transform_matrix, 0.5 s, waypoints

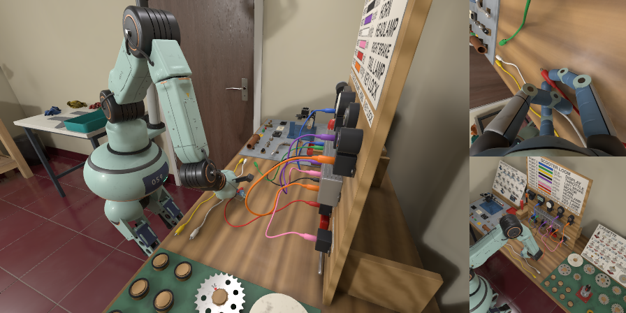R 420 7 834, 14 71 -69, -14 -67 -72, 20, tips 0 29 102, 13 3 146, -11 3 146. Base. Camera 658 -554 1305, -35 80 -48, 92 38 -4
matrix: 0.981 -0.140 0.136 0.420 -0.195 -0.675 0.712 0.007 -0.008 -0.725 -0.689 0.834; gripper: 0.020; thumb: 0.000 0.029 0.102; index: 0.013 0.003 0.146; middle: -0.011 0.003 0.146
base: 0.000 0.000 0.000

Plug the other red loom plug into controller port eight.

matrix: 0.981 -0.141 0.135 0.422 -0.195 -0.675 0.712 0.009 -0.009 -0.724 -0.689 0.831; gripper: 0.004; thumb: 0.000 0.028 0.102; index: 0.002 0.005 0.140; middle: -0.001 0.004 0.141
